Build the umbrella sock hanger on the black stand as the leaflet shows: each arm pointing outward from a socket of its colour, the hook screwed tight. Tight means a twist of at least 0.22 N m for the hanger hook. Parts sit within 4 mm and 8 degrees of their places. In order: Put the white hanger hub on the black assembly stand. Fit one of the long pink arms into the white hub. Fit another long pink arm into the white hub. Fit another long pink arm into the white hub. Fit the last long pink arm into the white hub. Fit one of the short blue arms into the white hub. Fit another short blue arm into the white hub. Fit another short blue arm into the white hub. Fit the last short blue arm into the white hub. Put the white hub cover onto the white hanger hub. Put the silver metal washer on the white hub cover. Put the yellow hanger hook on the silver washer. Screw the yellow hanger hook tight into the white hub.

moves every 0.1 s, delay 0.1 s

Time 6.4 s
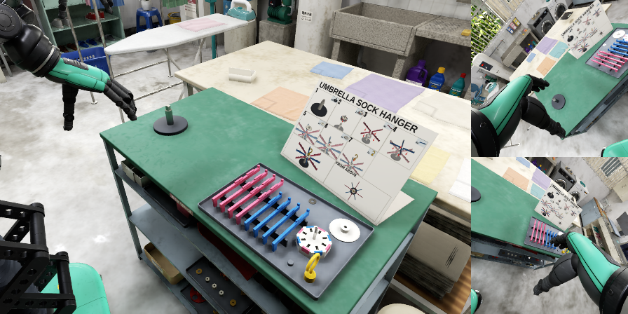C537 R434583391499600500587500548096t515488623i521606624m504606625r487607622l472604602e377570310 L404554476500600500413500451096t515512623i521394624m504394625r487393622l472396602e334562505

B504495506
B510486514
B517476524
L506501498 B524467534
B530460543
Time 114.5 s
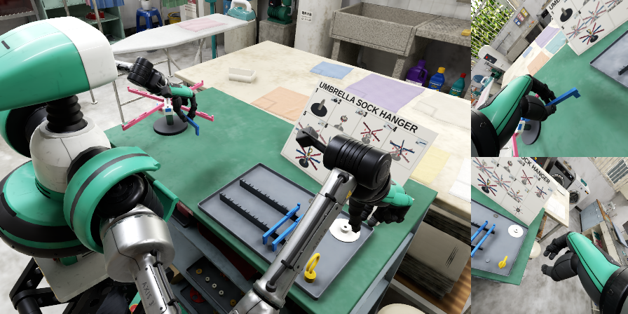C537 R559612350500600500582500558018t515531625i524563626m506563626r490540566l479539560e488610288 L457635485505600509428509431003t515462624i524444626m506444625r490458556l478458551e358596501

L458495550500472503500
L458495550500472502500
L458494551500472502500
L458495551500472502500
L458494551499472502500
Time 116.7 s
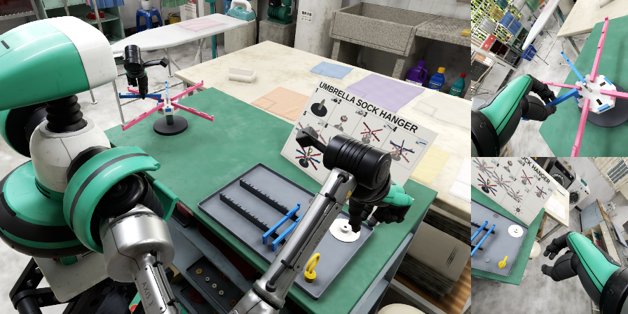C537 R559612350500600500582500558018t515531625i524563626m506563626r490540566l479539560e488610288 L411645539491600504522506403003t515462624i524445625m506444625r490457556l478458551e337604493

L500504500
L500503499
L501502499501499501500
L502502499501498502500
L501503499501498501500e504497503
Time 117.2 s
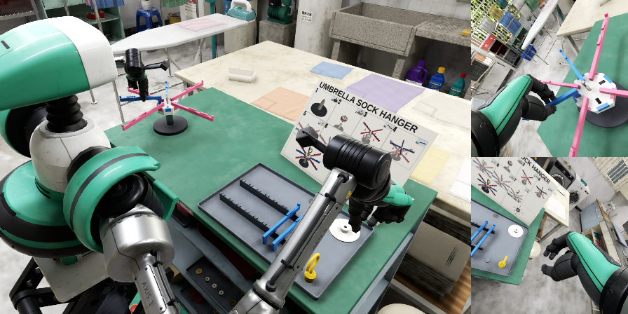C537 R559612350500600500582500558018t515531625i524563626m506563626r490540566l479539560e488610288 L411647538491599505523507403003t515463624i524445625m506444625r490457556l478458551e338605493

L500504499501498500500e501497501
L500503499501499499500
hold
hold
L500499500
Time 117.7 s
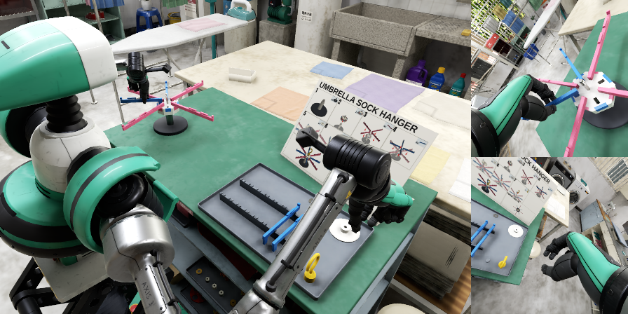C537 R559612350500600500582500558018t515531625i524563626m506563626r490540566l479539560e488610288 L411649538490599506525508403003t515463624i524445625m506444625r490457556l478458551e338604493

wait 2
L500500500
L499501500500500499500
L499502500
L499502499501499499500
L500504499501499499500t503484494i497509496
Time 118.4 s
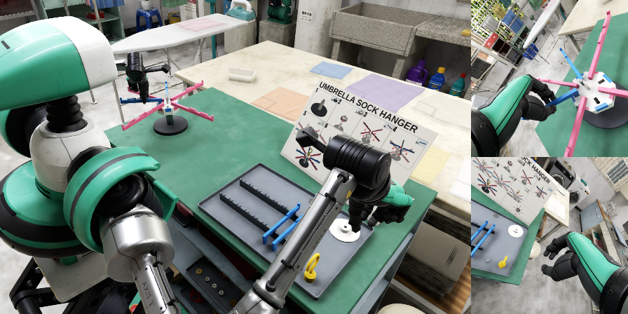C537 R559612350500600500582500558018t515531625i524563626m506563626r490540566l479539560e488610288 L411649538492599506526508404003t515463624i524445625m506444625r490457556l478458551e337604493

L500506499
L500508500
L500508500
L500505500
L500502500
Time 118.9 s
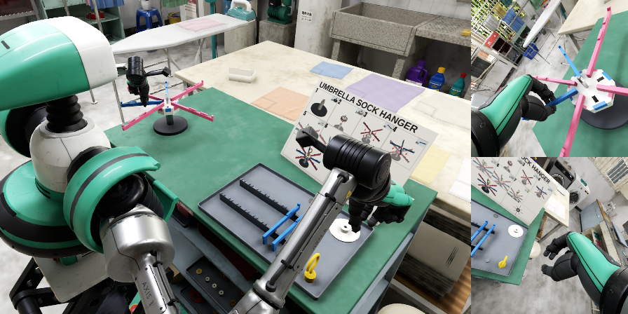C537 R559612350500600500582500558018t515531625i524563626m506563626r490540566l479539560e488610288 L411653538492599506526508404003t515462624i523445625m506444625r490457556l478458551e337605493

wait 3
Lt502492497i499505498m500504498
Lt501500500i500501500m500501500
Lt500501500i500499500m500499500
Lt500501500i500498500m500498500
Lt500501500i500497500m500497500
Lt500502500i500497500m500497500
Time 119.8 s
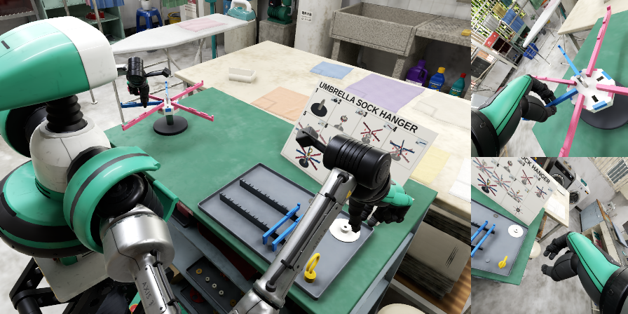C537 R559612350500600500582500558018t515531625i524563626m506563626r490540566l479539560e488610288 L411653538492599506526508404008t514465625i523443625m506442625r490457556l478458551e337605493

Lt500505500i500495500m500495500r500501502l501502502
Lr500502506l500501503
Lt501503500r500501505l501502506
Li501498500r500501503l500500504
Lr500500502l500500502
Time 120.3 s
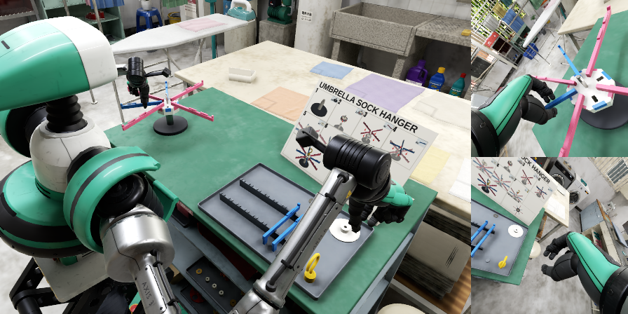C537 R559612350500600500582500558018t515531625i524563626m506563626r490540566l479539560e488610288 L411653538492599506526508404018t515470625i524437625m506437625r490459562l478460556e337605493

Lr500500502l500500502
R500500500500497500500 L500495500r500500502
R501502501500492500500 L500486500r500500502
R501505502500485500500 L499474500500501499500r500500502l500500501
R502508503500477500500 L498462501500502499500
R502510503500470500500 L491456503499507500500
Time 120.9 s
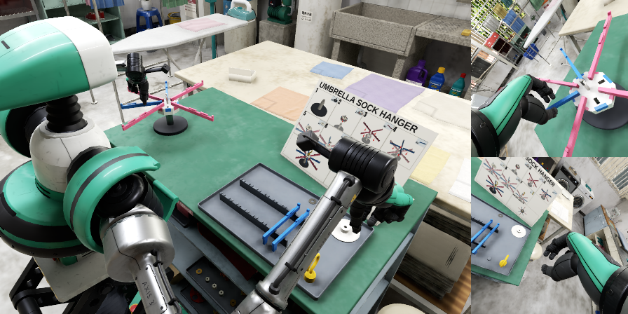C537 R560614350500600499572501569018t515531625i524563626m506563626r490540566l479539560e489610288 L411646538493600507525508403018t515470625i524437625m506437625r490459565l478460558e336604493

R503511503501466500500 L483454507499515500500r500501501l501501501
R503512504501464500500 L472458512498524499500
R503512504500463500500 L463465516497532498500
R502512504500462499500 L457471519496537498500
R503512504500462499500 L456474520497539499500e474514474
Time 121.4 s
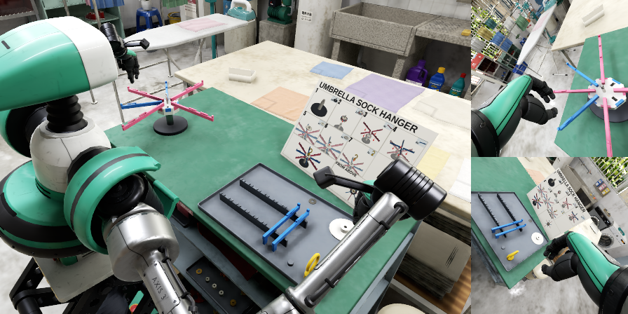C537 R561620352500600500519501598018t515531625i524563626m506563626r490540566l479539560e496608293 L399625543497600505488504401018t515470625i524437625m506437625r490460566l479461560e322607481

R504512504500463500500 L458475520497538499500e486511483
R504513505500463500500 L462477519497535499500e496506493
R504512505500465500500 L469481515498529499500e501501501
R503512504500468500500 L477487510499521500500
R502509502499474500500 L486492506500512500500
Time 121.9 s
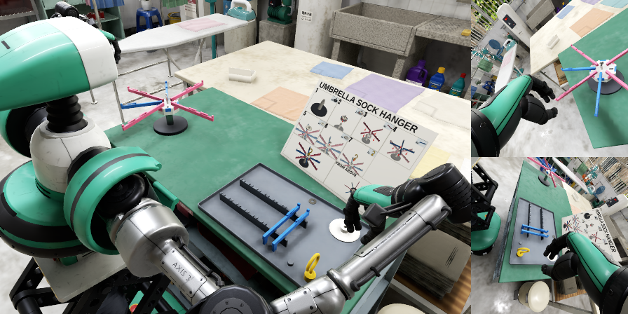C537 R563626354500600500457500590018t515531625i524563626m506563626r490540566l479539560e507605302 L380614552501600501435501424018t515470625i524437625m506437625r490460566l479461560e319609477

R502506502500481500500 L494496503500505501500
R501504501500488500500
hold
L500500499500500500500
hold
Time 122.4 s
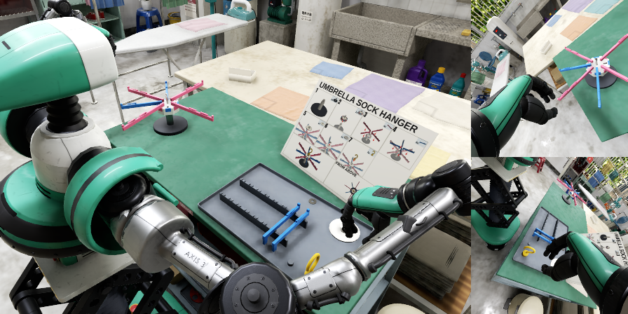C537 R563629355500600500436500577018t515531625i524563626m506563626r490540566l479539560e511604306 L378612553500600501430500429018t515470625i524437625m506437625r490460566l479461560e320609478

hold
hold
B500506502
B499517506
L498501502 B499529510
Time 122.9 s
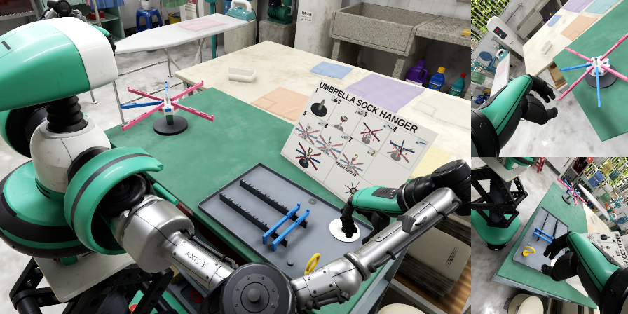C537 R563629357499600501436499576018t515531625i524563626m506563626r490540566l479539560e509604309 L376611553499600501430500429018t515470625i524437625m506437625r490460566l479461560e317609479

B498539513
B498548515
B498553517
B498554518
B498553518
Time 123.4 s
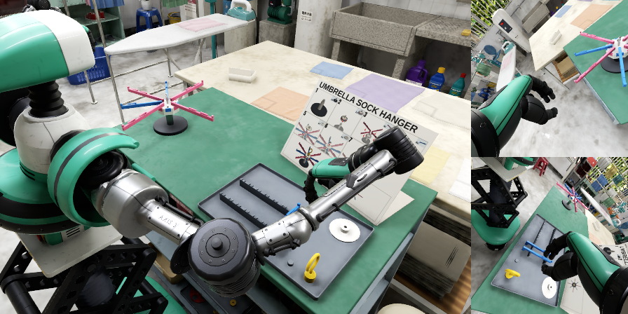C537 R545628382500600500431500573018t515531625i524563626m506563626r490540566l479539560e496604330 L347612569500600500434500425018t515470625i524437625m506437625r490460566l479461560e294609490

B498548516
B498540514
B498530510
B499518506
hold
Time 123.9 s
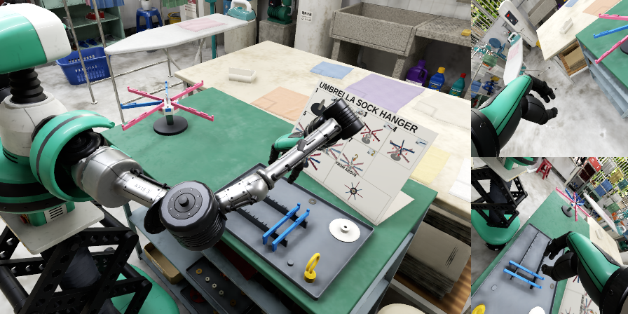C537 R530628401500600500428500570018t515531625i524563626m506563626r490540566l479539560e484604346 L325613578500600500437500422018t515470625i524437625m506437625r490460566l479461560e276609497

hold
hold
hold
hold
hold
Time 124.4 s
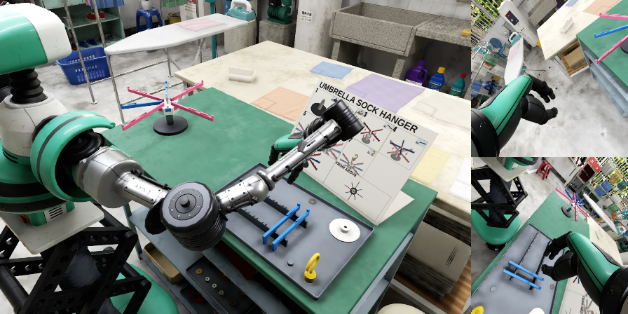C537 R531628400500600500428500570018t515531625i524563626m506563626r490540566l479539560e484604346 L326612578500600501437500422018t515470625i524437625m506437625r490460566l479461560e276609497

hold
hold
hold
hold
R499508500
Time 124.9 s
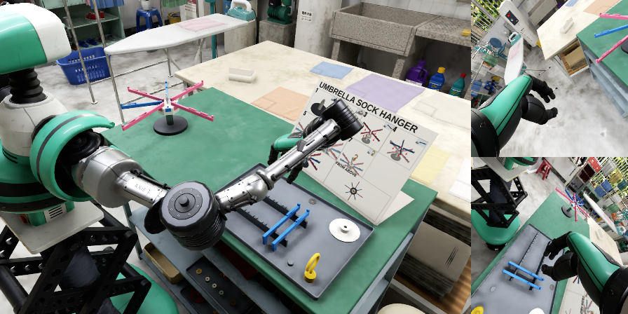C537 R531629400500600500428500570018t515531625i524563626m506563626r490540566l479539560e484604346 L326612578500600501437500422018t515470625i524437625m506437625r490460566l479461560e276609497

R500519500
R500533500
R501542500
R500548499
R500547500
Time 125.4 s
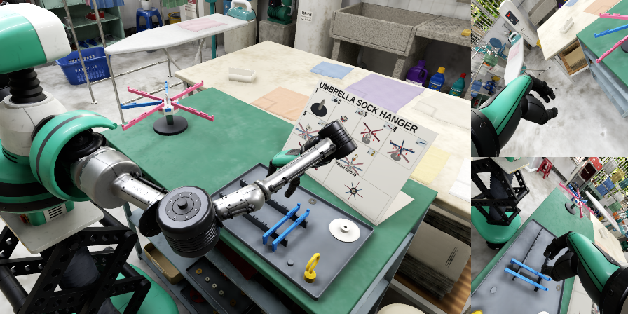C537 R531645400500600500428500570018t515531625i524563626m506563626r490540566l479539560e482606343 L326612578500600501437500422018t515470625i524437625m506437625r490460566l479461560e276609497

R500542500
R500536500
R500529500
R500522500
R500512500
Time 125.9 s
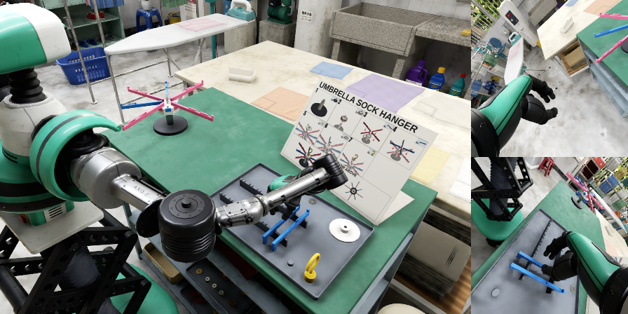C537 R531663400500600500428500570018t515531625i524563626m506563626r490540566l479539560e482607343 L326612578500600501437500422018t515470625i524437625m506437625r490460566l479461560e276609497

hold
hold
hold
hold
R501505501500501500500t500504499i500498499m500498499
R501510501t501508498i499496499m500496499r500500498l500501498
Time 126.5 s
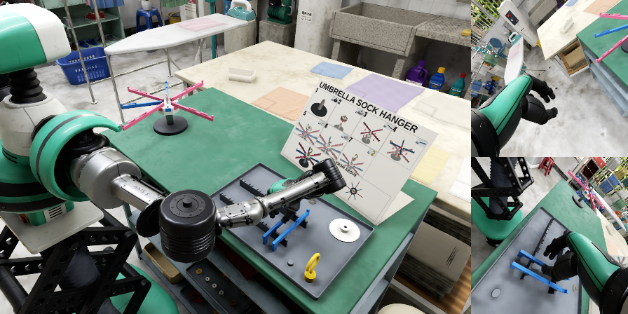C537 R531665400500600500429500570015t515532624i524562625m506563625r490540566l479539560e482607343 L326612578500600501437500422018t515470625i524437625m506437625r490460566l479461560e276609497

R501514501t500503500i500499500m500499500r499500500l500500499
R501514501t500504499i500498500m500498499r500500499l500500499
R501513501t499496501i500501501m500500501r500500501l500500501
R500510500
R500506500500501500500i500501500m500501501
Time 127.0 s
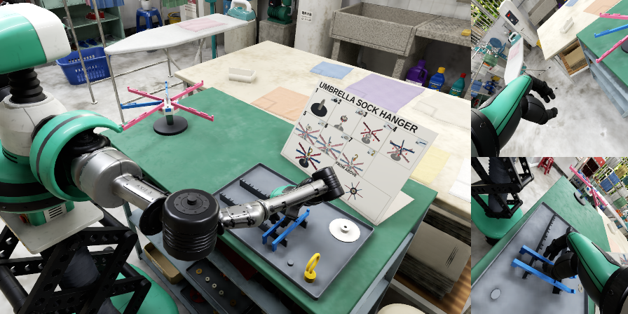C537 R532671401500600500429500570012t515534624i523561626m506561626r490540566l479539559e483608344 L326612578500600500437500422018t515470625i524437625m506437625r490460566l479461560e276609497

hold
hold
hold
Rt500503500i500498500m500496500
Rt500505500i500496500m500494500
Rt500505500i500495500
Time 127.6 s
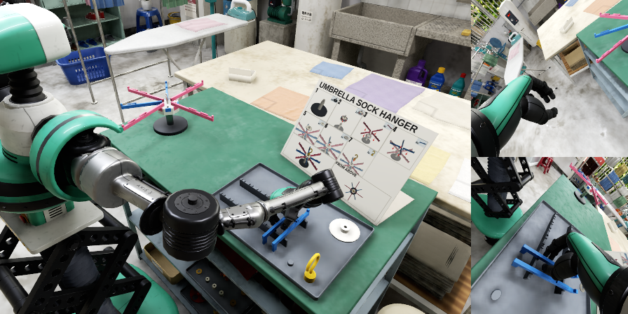C537 R532672401500600500429500571010t515535624i524560625m506558626r490540566l479539560e483608344 L326612578500600501437500422018t515470625i524437625m506437625r490460566l479461560e276609497

Rt500505500i500495500m500494499
Rt501500500i500495500m500499499
Rt500502499i500499500m500498499
Rt501508497i499498499m500496498r500500499l500500499
Rt501515495i499495497m499493497r500500497l501500497
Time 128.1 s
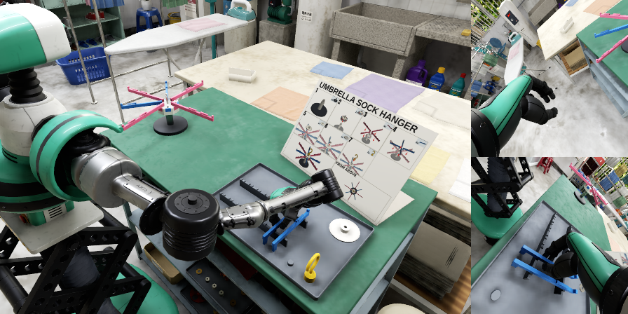C537 R532672401500600500429500571005t515536625i524556626m507556626r490540566l478539559e483608344 L326612578500600500437500422018t515470625i524437625m506437625r490460566l479461560e276609497

R500498500t502517494i498493497m499491496
R500489500r500500497
R499478500r500500497l501500498
R499466500l501500498
R499457501r500500497l500500498
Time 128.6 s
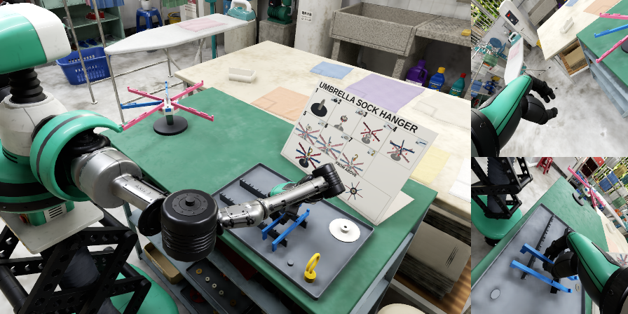C537 R531664401500600500429500571003t515538624i523556625m506555626r490540561l479539555e482607343 L326612578500600501437500422018t515470625i524437625m506437625r490460566l479461560e276609497

R496452506500503500500t501515495i499492497r500500497l500500498
R489454513500507500500
R478463527500514500500r500501497l500501498
R469474539500520500500e490502487
R463483548500524499500e490504487
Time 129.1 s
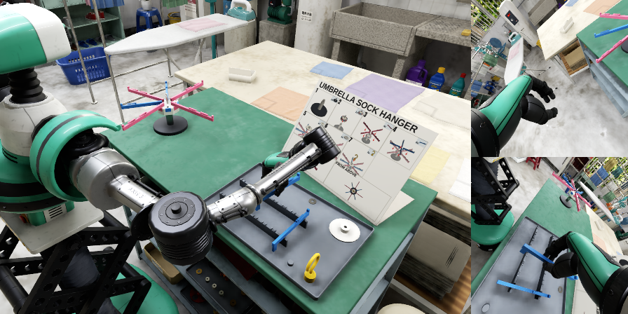C537 R524644411501600500443501582003t515538624i523556625m506555626r490541557l479540552e479606339 L326612578500600501437500422018t515470625i524437625m506437625r490460566l479461560e276609497

R460490552501526499500r499501499l500501499
R459492553501527499500
R458494553501528500500
R459493554501527500500r500502499l500501499
R459494554501527499500
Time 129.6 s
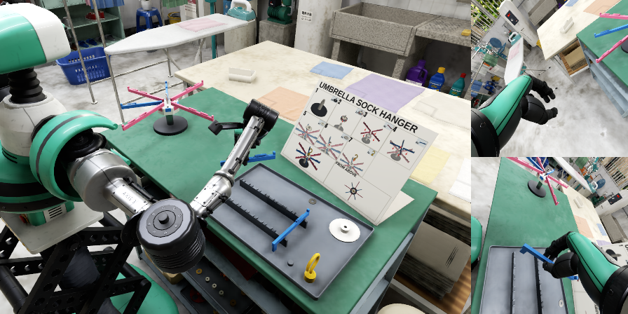C537 R503639437502600499486502599003t515538624i523556625m506555626r490542556l478541551e478606338 L326612578500600501437500422018t515470625i524437625m506437625r490460566l479461560e276609497

R459494554501527499500
R458494554501527499500
R459493554501527499500
R459493554501528499500e533489567
R459493554501528499500
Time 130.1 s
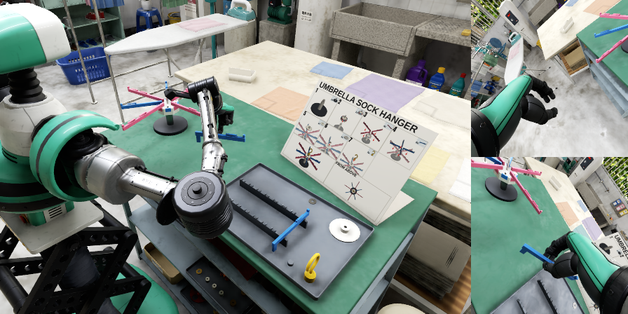C537 R482636463503600498533501594003t515538624i523556625m506555626r490543556l478542551e491603360 L326612578500600501437500422018t515470625i524437625m506437625r490460566l479461560e276609497

R459492554500528498500
R459493554499527499500e510483598
R459493555499527499500e495480601
R459493554499527499500e481482598
R458492554500527499500e468477590
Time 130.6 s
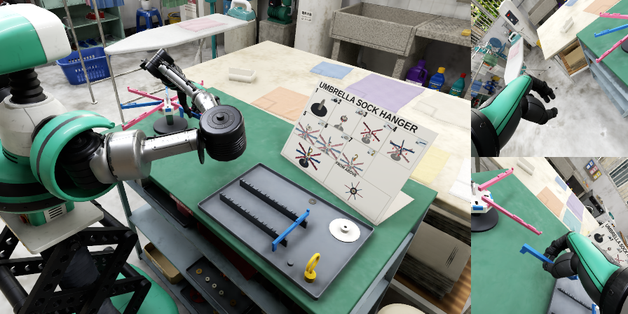C537 R462632491504600495573501568003t515538624i523556625m506555626r490543556l478542551e493594408 L326612578500600501437500422018t515470625i524437625m506437625r490460566l479461560e276609497

R458493553500527499500e455464580
R459494552499527499500e442458570
R461498550499526499500e437471562
R465506545500523499500e439489553
R474517534500517499500
